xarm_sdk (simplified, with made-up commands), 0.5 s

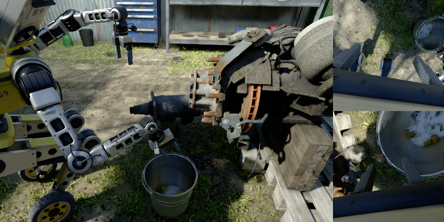R 456 -462 396, 46 -21 -86, -78 36 -51, 55. L 461 -68 742, 0 0 -100, 0 -100 0, 110. Camera 5 -991 1096, 51 65 -56, 78 -62 0
right.set_servo_cartesian([455.6, -462.2, 395.8, -149.6, 0.0, -114.7])
right.set_gripper_position(422)
left.set_servo_cartesian([460.7, -67.6, 741.9, -180.0, 0.0, 0.0])
left.set_gripper_position(850)

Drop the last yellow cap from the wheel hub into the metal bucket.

right.set_servo_cartesian([455.7, -461.8, 426.8, -149.6, 0.1, -114.7])
